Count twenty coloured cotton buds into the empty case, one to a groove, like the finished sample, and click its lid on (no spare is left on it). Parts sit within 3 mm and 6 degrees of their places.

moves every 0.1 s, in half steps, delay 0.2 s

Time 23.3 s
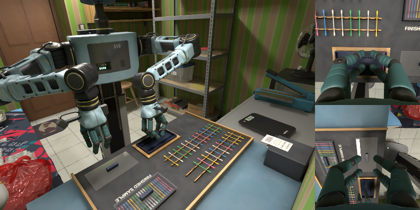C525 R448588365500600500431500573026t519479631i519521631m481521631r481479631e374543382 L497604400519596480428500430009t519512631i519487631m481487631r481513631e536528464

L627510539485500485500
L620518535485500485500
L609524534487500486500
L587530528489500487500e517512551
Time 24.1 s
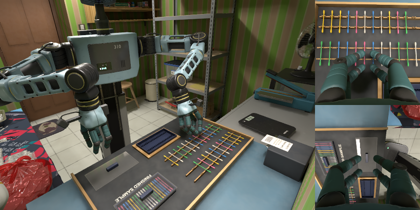C525 R448588365500600500431500573026t519479631i519521631m481521631r481479631e374543382 L535610411533588465428500431009t519512631i519487631m481487631r481513631e551529491

hold
hold
hold
hold
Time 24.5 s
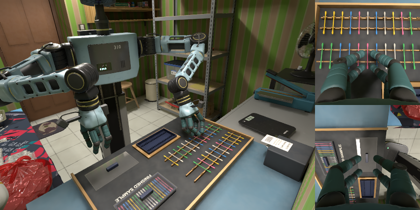C525 R448588365500600500431500573026t519479631i519521631m481521631r481479631e374543382 L537611411535587464428500431009t519512631i519487631m481487631r481513631e551529491

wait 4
L499512502
L499524502499500502500
L499526502
L499516502t500495500i500506500m500505500r500495500
hold
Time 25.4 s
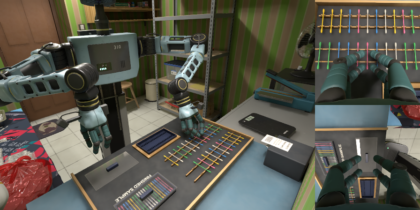C525 R448588365500600500431500573026t519479631i519521631m481521631r481479631e374543382 L537614411534587464428500431009t519512631i519487631m481487631r481513631e551531490

Lt500495500i500506500m500505500r500495500
L499502502t500495500i500505500m500506500r500495500
Lm500506500r500499500
L500494500t500498499i500504498m500504498r500497498
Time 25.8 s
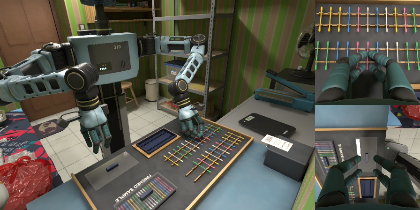C525 R448588365500600500431500573026t519479631i519521631m481521631r481479631e374543381 L537615411534587464428500431000t519507631i519493632m481490632r481509631e551531490

L497484501t500497498i500506497m500506497r500494497
L488468498501500503500
L469456494504500505500
L437452485509500509500
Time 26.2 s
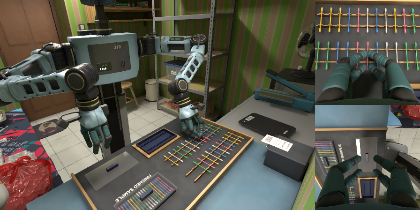C525 R448588365500600500431500573026t519479631i519521631m481521631r481479631e374543381 L537613411534587464428500431000t519506631i519494631m481491631r481508631e551530491

L405456477514500512500e476476436
L383464471516500513500r500495498e464478416
L372474470517500514500t500498499
L368482470516500516500
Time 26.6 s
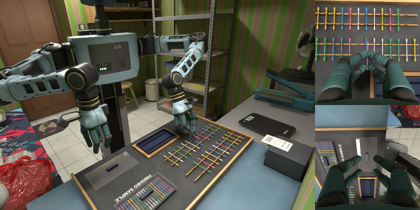C525 R448588365500600500431500573026t519479631i519521631m481521631r481479631e374543382 L524605407529591470428500431000t519506631i519494631m481491631r481508631e548526483

L370488471516500516500
L370494471515500515500
L371500472515500515500
L379508474513500514500i500504498
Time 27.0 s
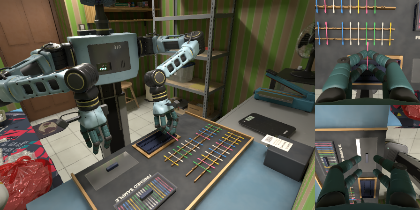C525 R448588365500600500431500573026t519479631i519521631m481521631r481479631e374543381 L501603402521595479428500431000t519507631i519494631m481491631r481508631e539527468

L394514477513500514500
L424518485509500512500
L452518492t500498499
L479512497502500505500
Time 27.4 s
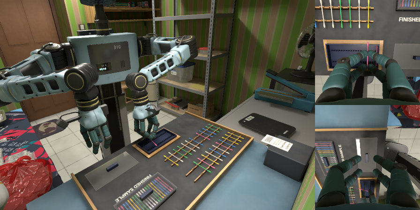C525 R448588365500600500431500573026t519479631i519521631m481521631r481479631e374543382 L484605398514598486428501431000t519507631i519494631m481491631r481508631e530529458

L493506501
Li500504498
hold
hold
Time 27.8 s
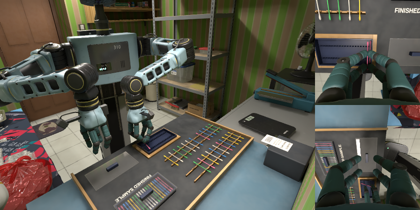C525 R448588365500600500431500573026t519479631i519521631m481521631r481479631e374543382 L480607397511599488428500431000t519507631i519494631m481491631r481508631e526532455

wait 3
L503500504
Lt500499499
hold
hold
Lt500498499
hold
L499504502
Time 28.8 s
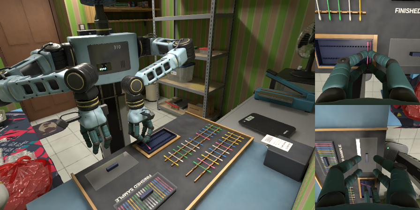C525 R448588365500600500431500573026t519479631i519521631m481521631r481479631e374543382 L480607397511599488428500431000t519507630i519494631m481491631r481508631e527532455

L499518502
L499526502501500498500
L500528500
L502518501t500499499i500502498m500504498r500496498
Lt500502500i500498499m500501499r500499499
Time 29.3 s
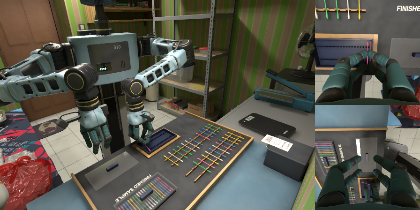C525 R448588365500600500431500573026t519479631i519521631m481521631r481479631e374543382 L480611397512599488428500431000t519507630i519494631m481491631r481508631e526534455

Lt500506501i500493501m500497500r500503500
Lt500506501i500492501m500496500r500504500
L499492502i500494501r500504500
L499482502
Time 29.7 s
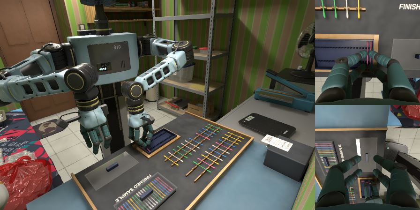C525 R448588365500600500431500573026t519479631i519521631m481521631r481479631e374543382 L480612397512599488428501431006t519512631i519490631m481489631r481510631e526534455

L509472505498500499500r500501500
L526466507495500497500
L552466513492500493500t500499500i500501500
L582472518488500489500e547468542
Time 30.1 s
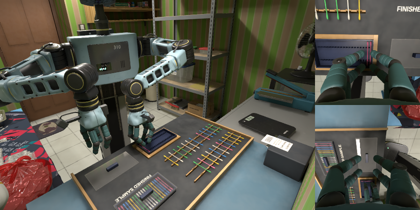C525 R448588365500600500431500573026t519479631i519521631m481521631r481479631e374543382 L481608397513598487428500431011t519514631i519486631m481487631r481513631e527532456

L605480522487500486500
L614488525485500485500
L618496527485500485500
L619500525485500485500
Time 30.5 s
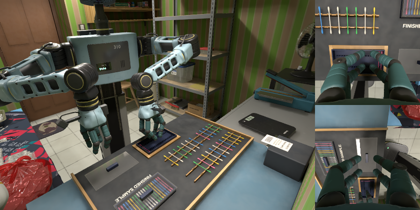C525 R448588365500600500431500573026t519479631i519521631m481521631r481479631e374543382 L497604400519596480428500431009t519513631i519487631m481487631r481513631e536527464

L617508524485500485500
L617512524485500485500
L608518524485500485500
L596526521485500485500
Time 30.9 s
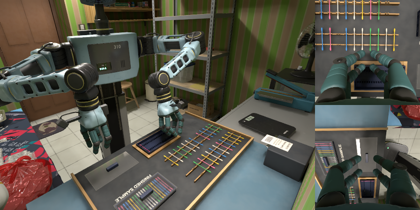C525 R448588365500600500431500573026t519479631i519521631m481521631r481479631e374543382 L517605404527592472428500431009t519513631i519487631m481487631r481513631e545527477

L574530519489500487500e516508537
L546528512491500491500e509510521
L523522508494500494500e504508509
hold
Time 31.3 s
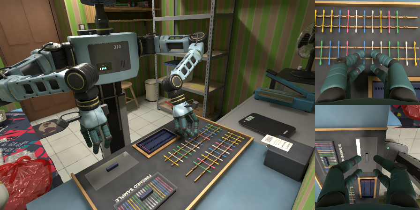C525 R448588365500600500431500573026t519479631i519521631m481521631r481479631e374543382 L531610406533588465428500431009t519513631i519487631m481487631r481513631e548528485

L501504503
hold
hold
hold
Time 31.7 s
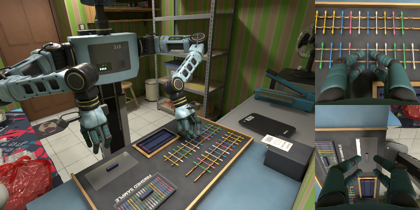C525 R448588365500600500431500573026t519479631i519521631m481521631r481479631e374543382 L532611407534587464428500431009t519513631i519487631m481487631r481513631e549529485

hold
hold
L497498501
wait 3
L501512503
L502524501
L501526503
